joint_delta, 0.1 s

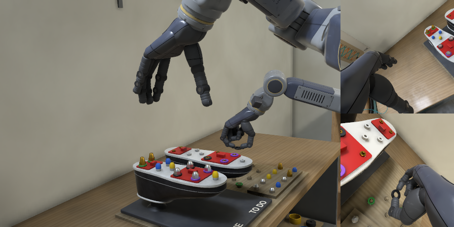R joints 51 45 -69 95 34 -73 16, 547 -206 129, 0 0 -100, 98 21 0, 8, tips 18 29 107, 18 62 108, 7 44 66, -10 41 60, -21 40 54. L joints -44 102 57 123 -81 -104 -77, 393 266 380, 0 0 -100, -100 0 0, 96, tips 15 12 123, 21 -106 124, 4 -106 125, -13 -107 122, -28 -104 102. Torso joints 675. Base. Camera 2 747 482, 64 -74 -20, -77 -64 -6

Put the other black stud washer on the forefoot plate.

R404532516512476453593492t500503498i501496498m500500500r499501499l500500500 L500500500500500500499500 B500500500
